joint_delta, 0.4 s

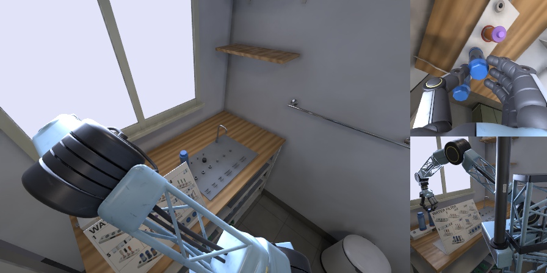R joints -72 45 -31 75 20 71 151, 522 621 1020, -2 -8 -100, -35 -93 9, 43, tips 0 -32 176, 30 24 177, 0 35 179, -30 25 176. Torso joints 475. Base. Camera 25 195 1636, 76 -8 -64, -10 -99 0

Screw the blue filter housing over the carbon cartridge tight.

R518483548514447473295507t500494500i500510501m500502500r500510501 B500500500
